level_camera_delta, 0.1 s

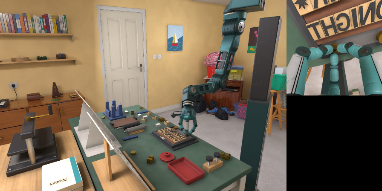R 246 486 940, 1 100 0, 31 0 95, 12, tips 0 -12 148, 14 8 150, -13 8 150. Base. Camera 526, -1 26 97, 100 3 0

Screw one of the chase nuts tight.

R501503499500515501504t500495502i502502501m498501500 B500500500
